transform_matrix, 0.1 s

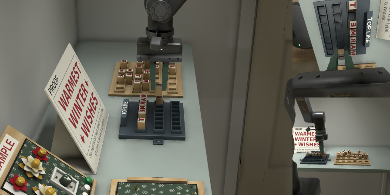R 508 -62 80, 0 0 -100, 100 0 0, 17. Base. Camera 501 1077 597, 3 -90 -44, -100 -4 1
matrix: 0.000 1.000 -0.001 0.508 1.000 0.000 -0.004 -0.062 -0.004 -0.001 -1.000 0.080; gripper: 0.017
base: 0.000 0.000 0.000

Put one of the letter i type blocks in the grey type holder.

matrix: 0.000 1.000 -0.001 0.506 1.000 0.000 0.001 -0.055 0.001 -0.001 -1.000 0.076; gripper: 0.010
